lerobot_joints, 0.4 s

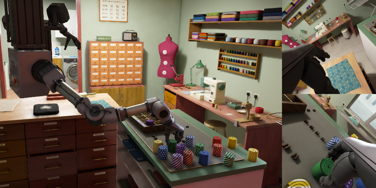R joints 32 49 63 54 -68 -22, 553 -649 967, 0 0 -100, 100 0 0, 43, tips 14 16 125, 23 75 126, 5 74 125, -11 40 66, -27 38 59. L joints 18 138 119 125 -51 25, 416 414 1378, 0 0 -100, -100 0 0, 96, tips 15 12 123, 26 -105 124, 5 -106 125, -16 -106 122, -40 -102 103. Torso joints 803. Base. Camera -345 -1608 1545, 56 79 -24, 82 -57 3
{"right_j1.pos": 32.3, "right_j2.pos": 48.6, "right_j3.pos": 63.0, "right_j4.pos": 53.8, "right_j5.pos": -68.3, "right_j6.pos": -21.5, "right_grip.pos": 45, "right_thumb_x.pos": 14.5, "right_thumb_y.pos": 15.9, "right_thumb_z.pos": 124.6, "right_index_x.pos": 23.0, "right_index_y.pos": 74.6, "right_index_z.pos": 125.5, "right_middle_x.pos": 5.0, "right_middle_y.pos": 73.9, "right_middle_z.pos": 125.4, "right_ring_x.pos": -11.3, "right_ring_y.pos": 40.4, "right_ring_z.pos": 65.6, "right_little_x.pos": -27.1, "right_little_y.pos": 37.9, "right_little_z.pos": 59.3, "left_j1.pos": 17.7, "left_j2.pos": 137.7, "left_j3.pos": 118.8, "left_j4.pos": 125.5, "left_j5.pos": -51.2, "left_j6.pos": 24.6, "left_grip.pos": 100, "left_thumb_x.pos": 15.0, "left_thumb_y.pos": 12.0, "left_thumb_z.pos": 123.1, "left_index_x.pos": 25.9, "left_index_y.pos": -105.4, "left_index_z.pos": 124.4, "left_middle_x.pos": 5.0, "left_middle_y.pos": -106.2, "left_middle_z.pos": 125.3, "left_ring_x.pos": -16.1, "left_ring_y.pos": -106.3, "left_ring_z.pos": 121.7, "left_little_x.pos": -39.7, "left_little_y.pos": -102.0, "left_little_z.pos": 103.2, "t1.pos": 802.6, "forward.pos": 0.0, "left.pos": 0.0, "turn_left.pos": 0.0}

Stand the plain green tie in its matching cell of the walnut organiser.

{"right_j1.pos": 32.8, "right_j2.pos": 49.7, "right_j3.pos": 65.2, "right_j4.pos": 54.1, "right_j5.pos": -70.3, "right_j6.pos": -19.9, "right_grip.pos": 26, "right_thumb_x.pos": 16.0, "right_thumb_y.pos": 32.4, "right_thumb_z.pos": 121.4, "right_index_x.pos": 22.5, "right_index_y.pos": 68.6, "right_index_z.pos": 124.2, "right_middle_x.pos": 5.0, "right_middle_y.pos": 68.7, "right_middle_z.pos": 123.1, "right_ring_x.pos": -11.3, "right_ring_y.pos": 40.4, "right_ring_z.pos": 62.6, "right_little_x.pos": -27.1, "right_little_y.pos": 37.9, "right_little_z.pos": 56.3, "left_j1.pos": 17.7, "left_j2.pos": 137.7, "left_j3.pos": 118.9, "left_j4.pos": 125.5, "left_j5.pos": -51.2, "left_j6.pos": 24.6, "left_grip.pos": 100, "left_thumb_x.pos": 15.0, "left_thumb_y.pos": 12.0, "left_thumb_z.pos": 123.1, "left_index_x.pos": 25.9, "left_index_y.pos": -105.4, "left_index_z.pos": 124.4, "left_middle_x.pos": 5.0, "left_middle_y.pos": -106.2, "left_middle_z.pos": 125.3, "left_ring_x.pos": -16.1, "left_ring_y.pos": -106.3, "left_ring_z.pos": 121.7, "left_little_x.pos": -39.7, "left_little_y.pos": -102.0, "left_little_z.pos": 103.2, "t1.pos": 802.7, "forward.pos": 0.0, "left.pos": -0.1, "turn_left.pos": 0.0}
